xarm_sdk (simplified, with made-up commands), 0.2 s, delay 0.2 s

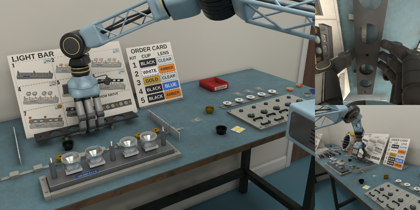R 716 598 838, -4 0 -100, -99 -15 4, 54, tips 0 -40 176, 30 37 178, 0 37 178, -30 37 178. Base. Camera -289 663 1308, 88 -28 -39, -32 -95 -4
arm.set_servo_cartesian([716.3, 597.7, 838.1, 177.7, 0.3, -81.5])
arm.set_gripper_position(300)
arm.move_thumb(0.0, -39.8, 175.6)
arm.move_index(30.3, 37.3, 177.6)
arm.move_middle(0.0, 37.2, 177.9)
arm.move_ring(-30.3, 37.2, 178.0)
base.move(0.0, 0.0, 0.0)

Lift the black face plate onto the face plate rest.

arm.set_servo_cartesian([715.7, 598.0, 823.9, 178.3, 0.4, -81.5])
arm.set_gripper_position(216)
arm.move_thumb(0.0, -31.9, 174.1)
arm.move_index(30.3, 32.6, 176.8)
arm.move_middle(0.0, 33.3, 177.5)
arm.move_ring(-30.3, 33.2, 177.6)
base.move(-0.1, 0.1, 0.0)
